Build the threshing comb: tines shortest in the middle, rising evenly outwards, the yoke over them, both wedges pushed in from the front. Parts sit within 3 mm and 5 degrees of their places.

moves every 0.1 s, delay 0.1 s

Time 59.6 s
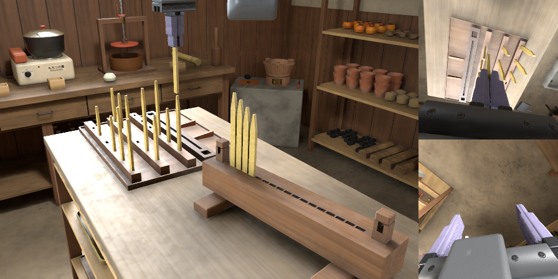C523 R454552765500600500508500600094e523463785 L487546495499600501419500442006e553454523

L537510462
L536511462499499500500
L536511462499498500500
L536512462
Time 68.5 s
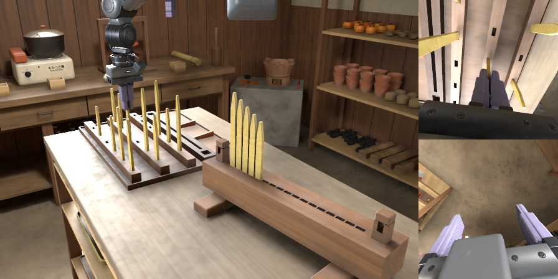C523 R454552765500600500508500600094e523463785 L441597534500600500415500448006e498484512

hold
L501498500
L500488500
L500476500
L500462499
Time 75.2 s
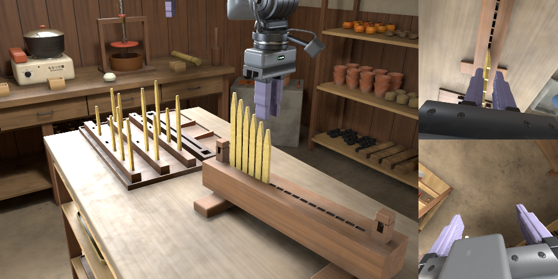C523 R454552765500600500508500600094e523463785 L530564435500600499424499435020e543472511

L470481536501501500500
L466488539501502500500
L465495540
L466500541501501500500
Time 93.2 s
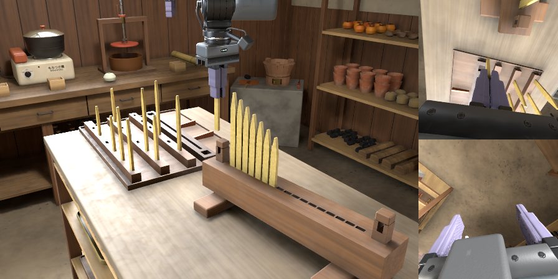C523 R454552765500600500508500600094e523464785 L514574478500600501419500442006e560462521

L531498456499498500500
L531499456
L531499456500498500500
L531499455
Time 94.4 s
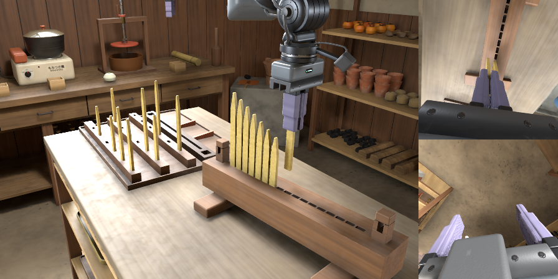C523 R454552765500600500508500600094e523463785 L542576425500600501423500436006e537489505

L492514496499499500500
L498506498
hold
hold
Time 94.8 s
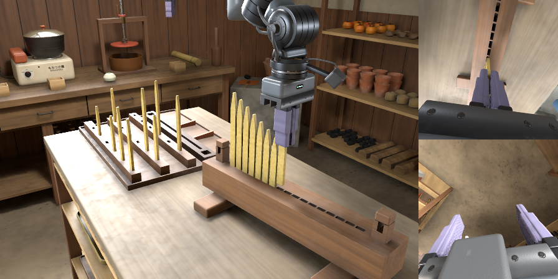C523 R454552765500600500508500600094e523463785 L540579423500600500424500435006e536492505

hold
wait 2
L500503501
L500507501
L499509501
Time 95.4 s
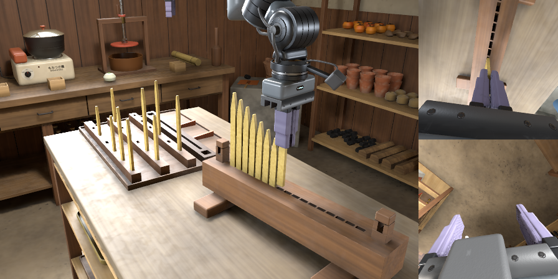C523 R454552765500600500508500600094e523463785 L540581424500600500424500435006e536493505

L499509500
hold
L500502500
hold
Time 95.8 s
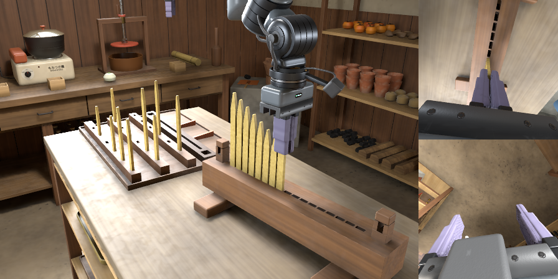C523 R454552765500600500508500600094e523463785 L540584424500600500424500435006e536494504

hold
hold
hold
L500508500
L501516500
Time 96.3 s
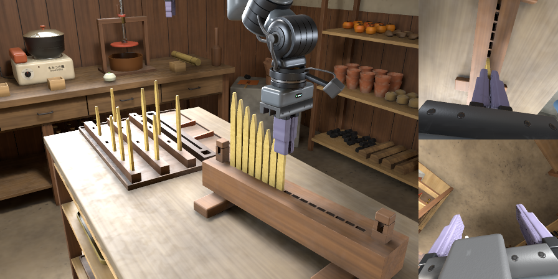C523 R454552765500600500508500600094e523463785 L540585424500600500424500435006e536495504

L500518500
L500513500500500500514
L500507500
hold
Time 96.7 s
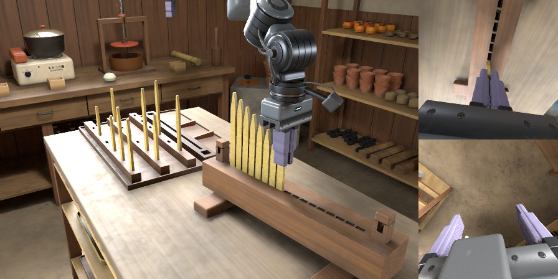C523 R454552765500600500508500600094e523463785 L540591424500600500424500435006e535499504

hold
hold
hold
L500497500
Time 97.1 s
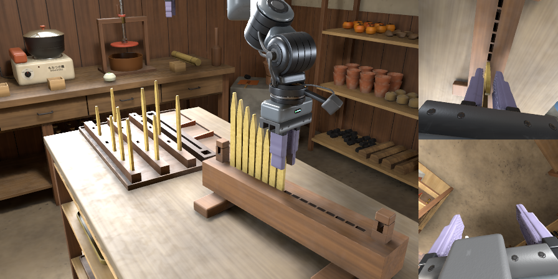C523 R454552765500600500508500600094e523463785 L540591424500600500424500435020e535499504

L500486500
L500473500
L499461502
L495455506
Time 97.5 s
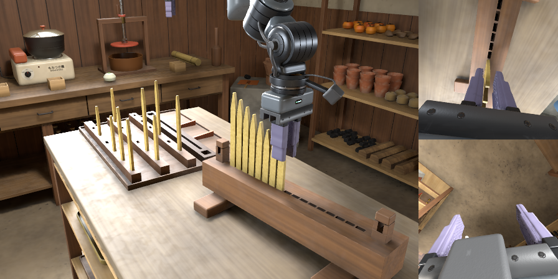C523 R454552765500600500508500600094e523463785 L540582424500600500424500435020e536491505

L485459515
L476467524
L470474531
L467478534501499500500
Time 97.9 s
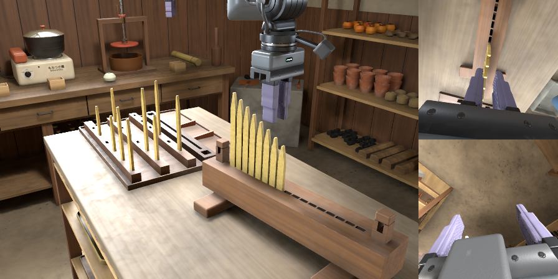C523 R454552765500600500508500600094e523463784 L530564433500600499424500436020e540473510

L466483536
L465488536
L464494537
L464499538501499501500
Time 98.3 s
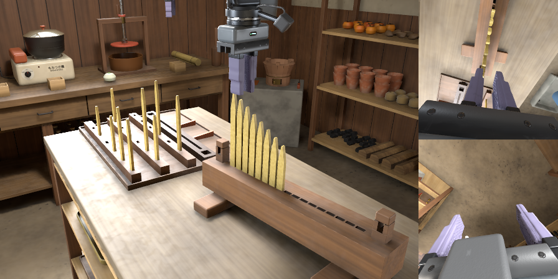C523 R454552765500600500508500600094e523463784 L514558449501600500424500435020e545463516

L464503538
L465505537
L464507537500499500500
L464507537
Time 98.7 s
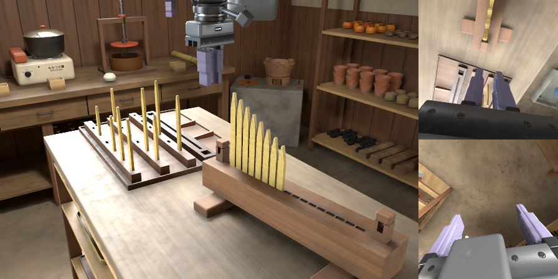C523 R454552765500600500508500600094e523463785 L500559464500600500425500434020e547462517

L464507537
L465507537
L465508537501499500500e490512491
L464508537
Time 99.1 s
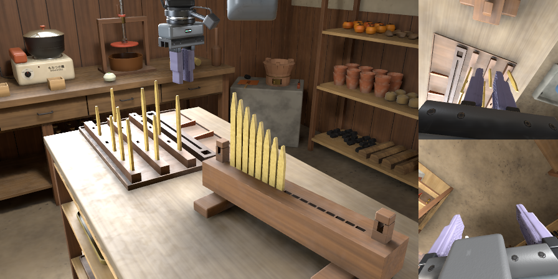C523 R454552765500600500508500600094e523463785 L484563480500600499425500434020e544465514

L463508537
L465508537
L465507537
L464507537500499500500e471511494
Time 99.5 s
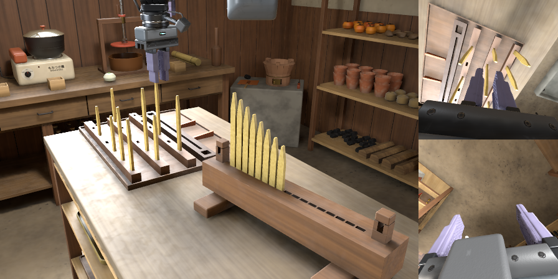C523 R454552765500600500508500600094e523463785 L466566499500600500426500433020e535472510

L465510536e467507497
L466513535e465507499
L467516534e465512499
L469520532e467523497
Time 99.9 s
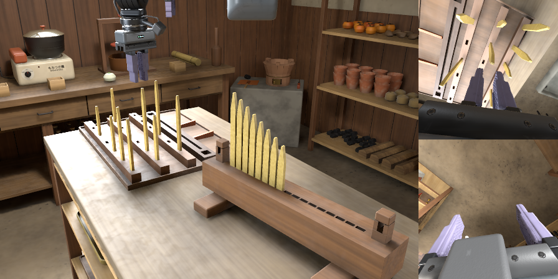C523 R454552765500600500509500600094e523463784 L452571513501600500426500432020e519476509

L474520527501499501500e473525497
L479518521e474506504
L480516518e470487512
L480517520e467486515
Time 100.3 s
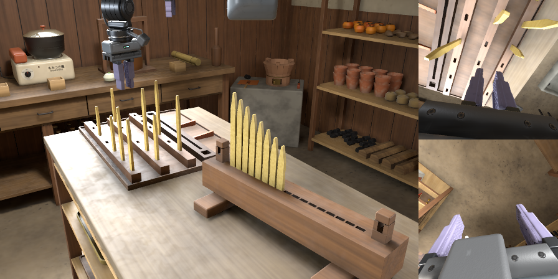C523 R454552765500600500508500600094e523463784 L440580525500600500427500431020e505479511

L480518522e468494514
L485514517
L493506507
hold
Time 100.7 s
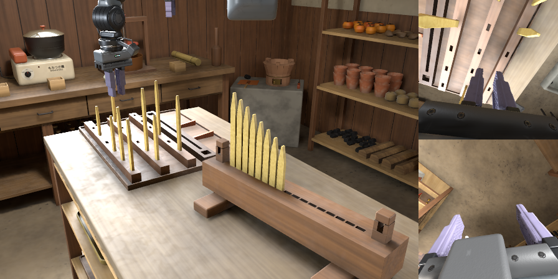C523 R454552765500600500508500600094e523463785 L434586531500600500427500432020e495477515

hold
hold
B498504494
B494515479
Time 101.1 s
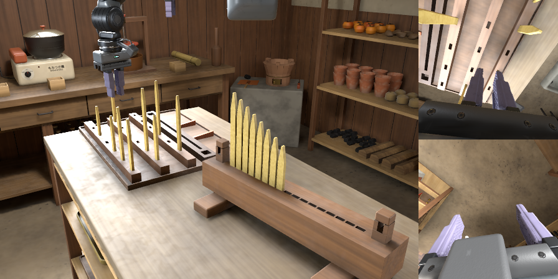C523 R455552765500600500509500600094e524463784 L433586531500600501427500432020e495478515

L501500499 B488529462
B485539449
B484541446
B486536452
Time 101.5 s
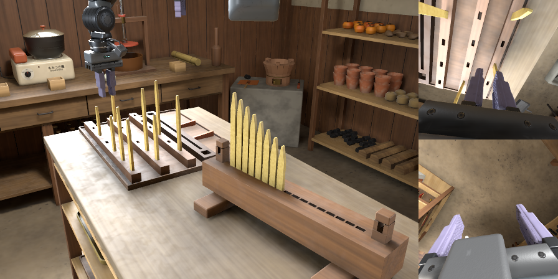C523 R474552761500600500521500598094e548463770 L424586532500600500419500441020e481478507

B490525466
B496511485
hold
hold
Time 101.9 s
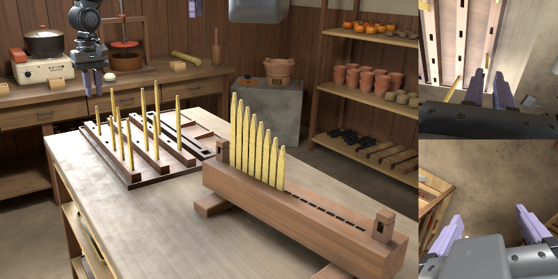C523 R486552757500600500529500596094e558463762 L417586533500600500414500449020e474478504

hold
hold
hold
L501506500
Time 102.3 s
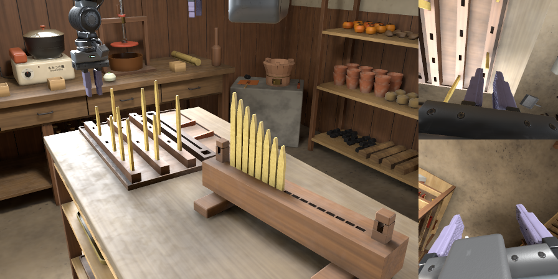C523 R486552758500600500529500596094e557463763 L417586533500600501414500448020e474478505

L501512500
L501513500
L501511499
L501507499
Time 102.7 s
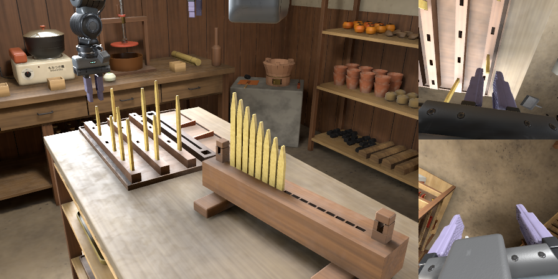C523 R486552758500600500529500596094e557463763 L418591533500600500414500448020e472479505

L500503500
hold
hold
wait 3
L501515500499499500500
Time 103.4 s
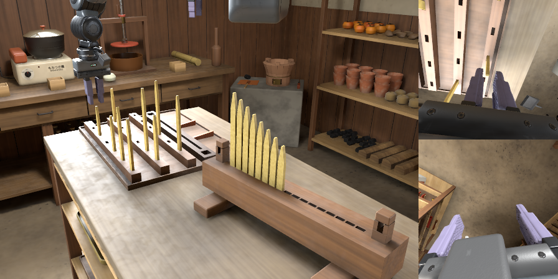C523 R486552758500600500529500596094e557463762 L418592533500600501414500448020e472480505

L501529500499499500493
L501532501
L500525500
L500514500
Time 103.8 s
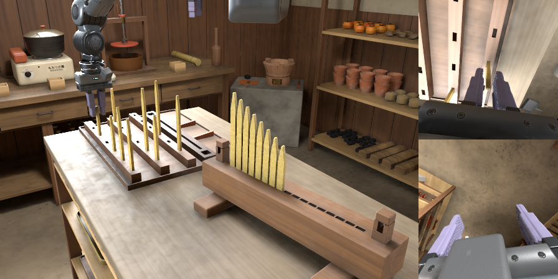C523 R486552758500600500529500596094e557463762 L418605533500600500415500448013e467484508

hold
hold
L500499500500500500487
L500500500
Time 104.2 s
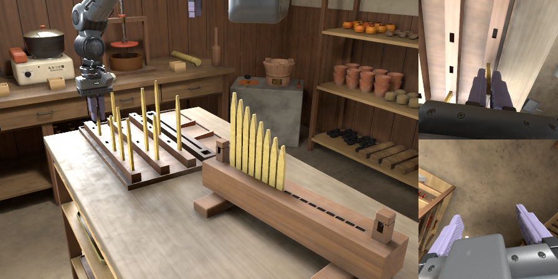C523 R486552758500600500529500596094e557463762 L418605533500600500415500448006e466485508

hold
hold
L500498500
L500489500
L500477500
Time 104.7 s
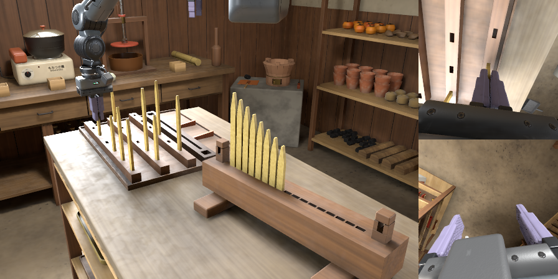C523 R486552758500600500529500596094e557463762 L418603533500600500415500448006e467484507

L500464499
L503456497
L511460488
L519470480500499499500
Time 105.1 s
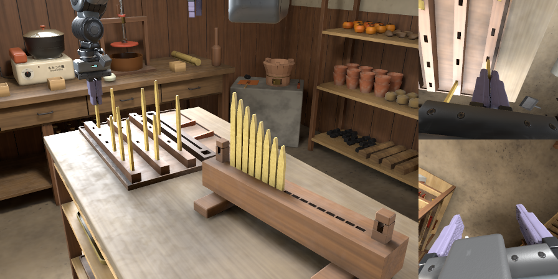C523 R486552758500600500529500596094e557463763 L419588532499600500415499448006e477479502

L522479478e533505479
L521483478e529496486
L521485478e527486492
L525482474499499500500e531475496
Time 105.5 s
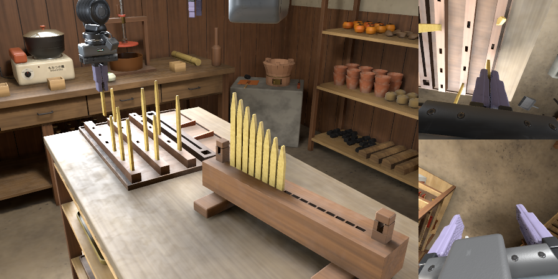C523 R486552758500600500529500596094e557463763 L428578523500600500415500447006e491477495

L530478468500498500500e538466500
L533479465
L535484463500499499500
L536488463500499499500
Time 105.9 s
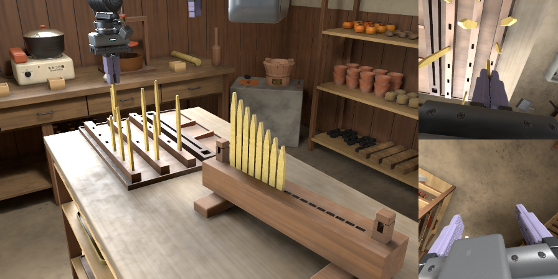C523 R486552757500600500529500596094e557463763 L442570509500600500416500445006e508463496

L536489463500498500500
L536491462
L536492462
L536495462500499500500
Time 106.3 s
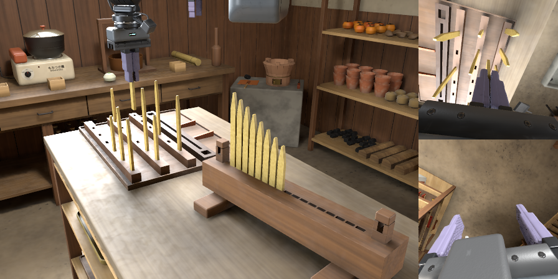C523 R486552758500600500529500596094e557463763 L458565492500600500417500444006e524455500

L536499462499498499500
L536503462
L536505461500499500500
L537506461500498500500
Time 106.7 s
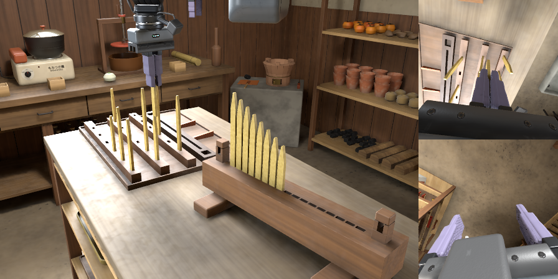C523 R486552758500600500529500596094e557463763 L477566473500600500419500442006e532453502

L536506462
L536506462499499500500
L536506462
L536506462500499500500
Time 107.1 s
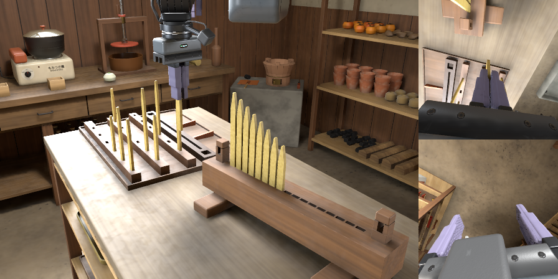C523 R486552758500600500529500596094e557463763 L493569456500600500420500440006e537454502

L536506462500498500500
L536506462
L536507462499499500500
L536507462499498500500
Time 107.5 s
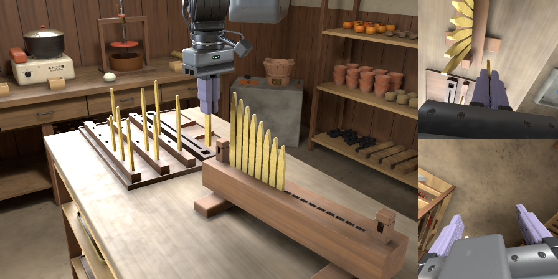C523 R486552758500600500529500596094e557463763 L507571441500600500421500439006e538459499

L536506462
L536506462500499499500
L536506462500499499500
L535506466499499500500
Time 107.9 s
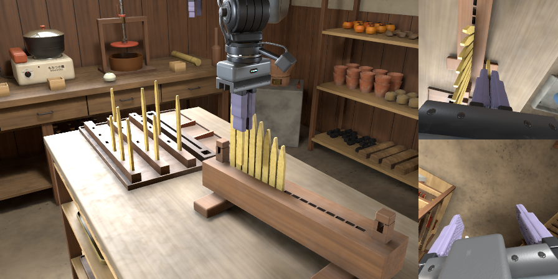C523 R486552758500600500529500596094e557463763 L524574424500600500422501437006e536469493

L535506471499499500500
L532507488499499500500
L528507506499499500500
L522510514500499500500
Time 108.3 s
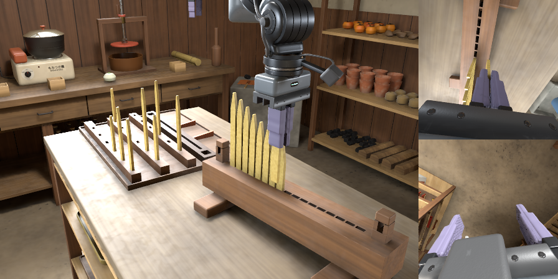C523 R486552757500600500529500596094e557463763 L539577416500600499423500436006e540474492

L512515513
L505512508
L502505503
L500501500
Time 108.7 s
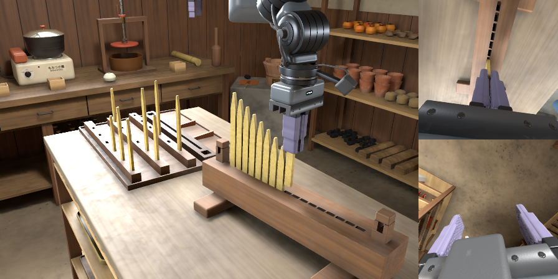C523 R486552758500600500529500596094e557463763 L544582420500600500423500436006e543475492

hold
hold
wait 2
L500503499500499500500
L500506499
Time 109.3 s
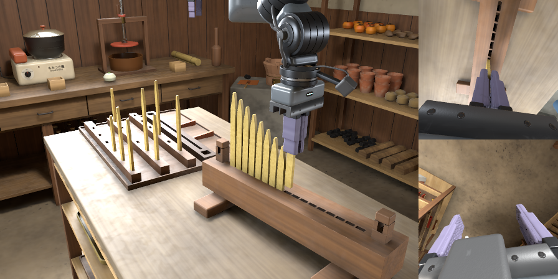C523 R486552758500600500529500596094e557463763 L544582420500600500424500436006e543475492

L499506499
L499506499
L500507500
L501507500
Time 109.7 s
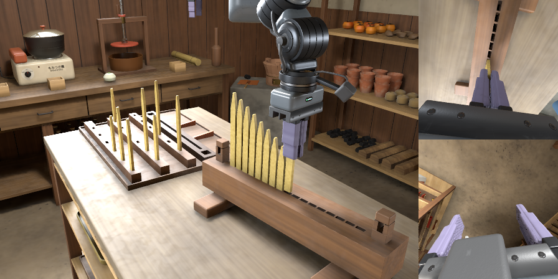C523 R486552758500600500529500596094e557463763 L543585420500600500424500435006e543478491

L500504500
hold
hold
hold
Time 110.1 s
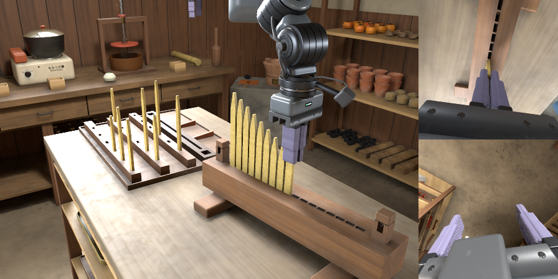C523 R486552758500600500529500596094e557463763 L543586420500600500424500435006e543478491

hold
L500509500
L500517500
L500517500
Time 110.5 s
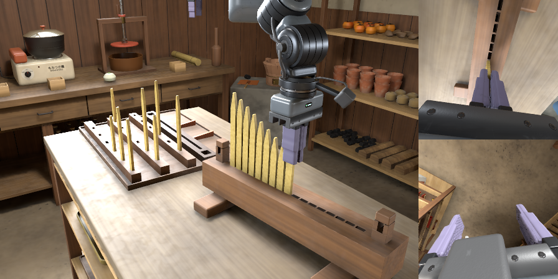C523 R486552758500600500529500596094e557463763 L543590420500600500424500435006e543481490

L500512500500500500514
L500506500
L500502500
hold
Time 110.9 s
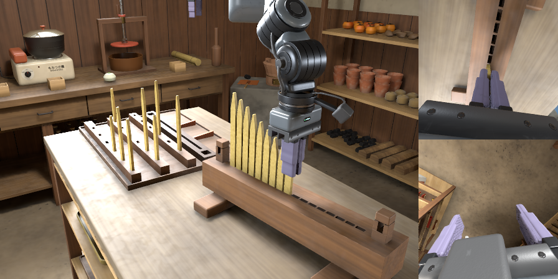C523 R486552758500600500529500596094e557463763 L543593420500600500424500435019e542483490

L500498500
L500486500
L500473500
L499463500
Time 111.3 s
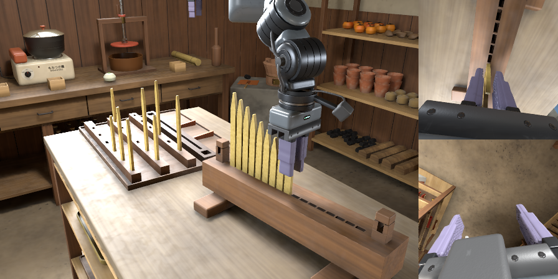C523 R486552758500600500529500596094e557463763 L543589420500600500424500435020e543479491

L495459503
L482465509
L470474515500501500500
L461480519500502500500
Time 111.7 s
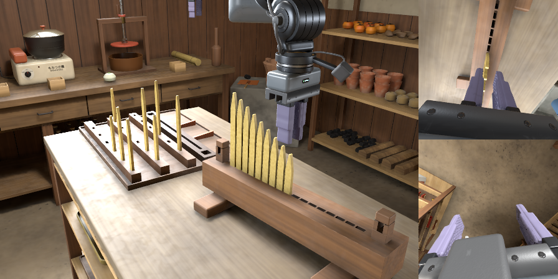C523 R486552757500600500529500596094e557463762 L538573422500600499424500435020e541466496

L458481521
L456485523501501500500
L456490524501502500500
L455498526
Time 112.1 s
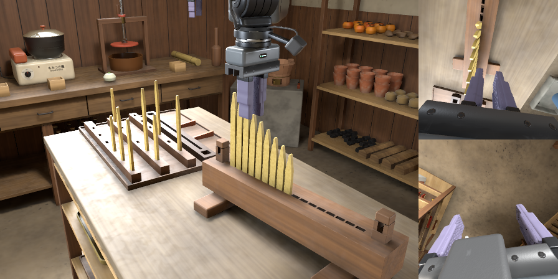C523 R486552758500600500529500596094e557463763 L516565433501600500422500438020e537457500

L456504527500502501500
L456507529
L457508530501502500500
L458508530
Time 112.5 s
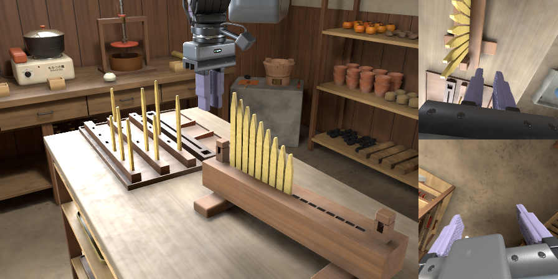C523 R486552758500600500529500596094e557463762 L499567444500600499420500439020e534456500

L459508531500502500500
L460508533
L460508534500501500500
L461508534500502500500
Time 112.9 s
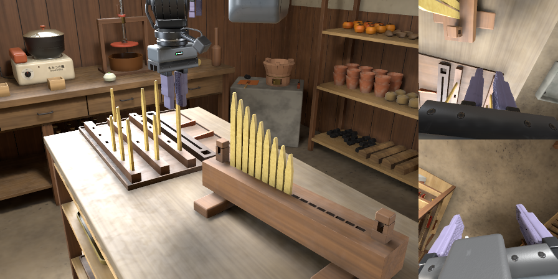C523 R486552758500600500529500596094e557463763 L481571458500600499419500441020e528457499

L462507535
L462507536501502501500
L463508536
L464508537500502500500
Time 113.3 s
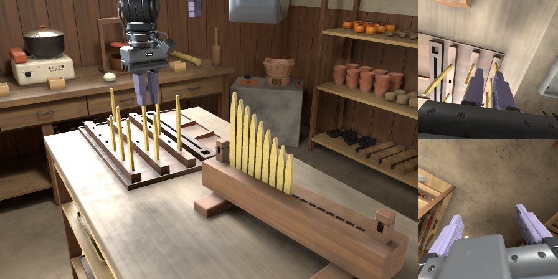C523 R486552758500600500529500596094e557463763 L461575476500600500417500444020e520461496

L464508537
L465508538500502500500
L465509538
L467515536500501500500
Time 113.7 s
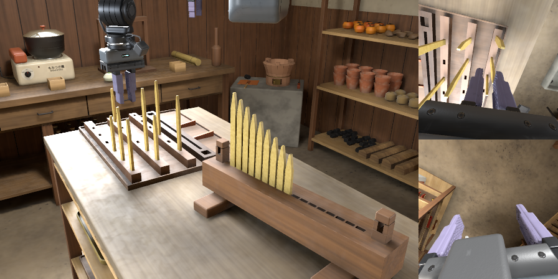C523 R486552758500600500529500596094e557463763 L447578491500600500416500446020e509469493

L471521532500501500500
L481524522
L490523511500501500500
L496514504
